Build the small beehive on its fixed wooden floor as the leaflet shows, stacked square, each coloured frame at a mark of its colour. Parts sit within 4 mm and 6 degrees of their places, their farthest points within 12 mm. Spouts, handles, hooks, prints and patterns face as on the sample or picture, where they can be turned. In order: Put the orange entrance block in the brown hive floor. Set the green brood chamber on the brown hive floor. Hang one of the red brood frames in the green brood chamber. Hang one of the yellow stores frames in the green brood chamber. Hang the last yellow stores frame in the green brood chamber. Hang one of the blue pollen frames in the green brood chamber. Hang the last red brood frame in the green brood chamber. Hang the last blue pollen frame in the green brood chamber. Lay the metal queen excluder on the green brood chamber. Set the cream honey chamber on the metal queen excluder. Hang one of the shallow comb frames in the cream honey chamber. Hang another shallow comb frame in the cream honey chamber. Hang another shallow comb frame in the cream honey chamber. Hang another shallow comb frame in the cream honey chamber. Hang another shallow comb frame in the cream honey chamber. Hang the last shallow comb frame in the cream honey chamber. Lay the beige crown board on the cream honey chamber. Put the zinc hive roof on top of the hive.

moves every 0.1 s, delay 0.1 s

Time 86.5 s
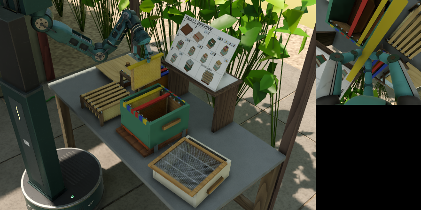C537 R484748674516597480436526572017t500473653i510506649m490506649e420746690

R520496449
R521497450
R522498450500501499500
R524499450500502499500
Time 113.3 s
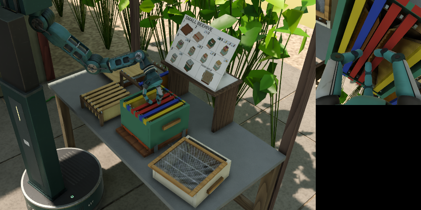C537 R497785633514597481440524576034t500475652i522513653m478513653e416751668

hold
hold
hold
hold
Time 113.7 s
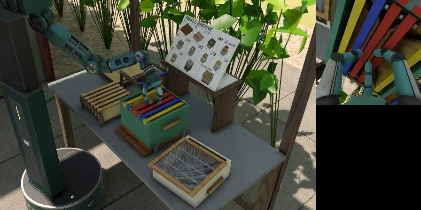C537 R497785633514597481439524576034t500475652i522513653m478513653e416751668

hold
hold
hold
R498497504
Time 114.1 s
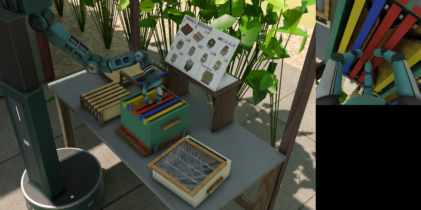C537 R497785633514597481439524576034t500475652i522513653m478513653e416751668

R496495509500499499500t500498500i501501500m499501500
R491493518500498498500
R486491527500498498500
R482491538501498497500
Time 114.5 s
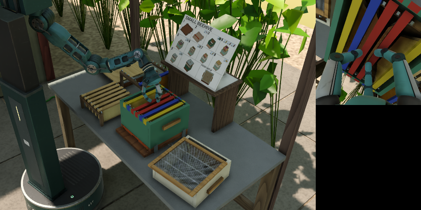C537 R496783636515597481439525575035t500474652i522513653m477513653e414753670

R480492545501498497500
R480496550501498498500
R483498552501498499500
R488502553
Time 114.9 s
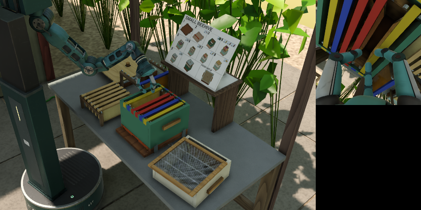C537 R488780654520596482438527574037t500473652i523513653m477513653e407760678

R493504554501500501500
R498508554501501502500
R502509554501502503500
R507512553500502503500
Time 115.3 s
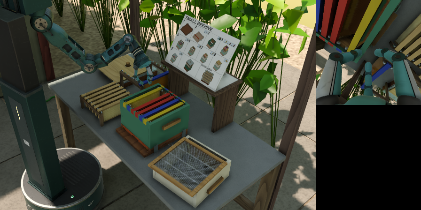C537 R485781676520597483437526574037t500473652i523513653m477513653e405761688

R511513552500502503500
R514515551500502503500
R517515549500502502500
R517514543501501501500
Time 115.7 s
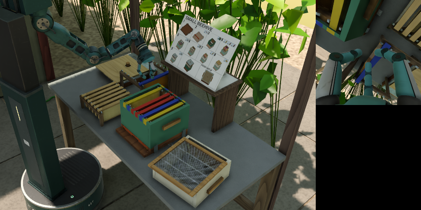C537 R489787698515597482439523575037t500473652i523513653m477513653e410754699

R515512536501501501500
R511509525
R508506515501500500500
R504503506
